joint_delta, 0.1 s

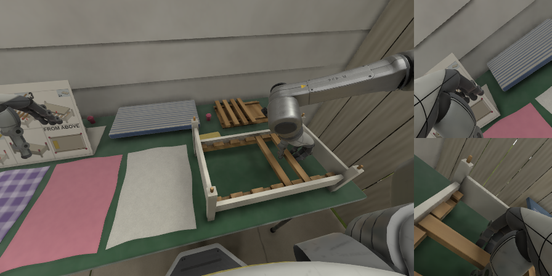R joints 95 82 -106 130 -103 99 -24, 401 -383 67, -1 0 -100, -1 -100 0, 34, tips 14 25 134, 25 75 136, 6 75 135, -12 76 131. L joints 41 97 -18 121 -95 76 -138, 492 353 232, 0 0 -100, -100 0 0, 104, tips 9 10 133, 25 -112 135, 6 -113 135, -11 -113 131. Torso joints 568. Base. Head -12 46. Camera 133 -16 507, 68 -14 -72, -21 -98 0

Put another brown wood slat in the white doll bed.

R502502501501502502498499t500500500i500499500m500500500r500499500 B500500500 E500500
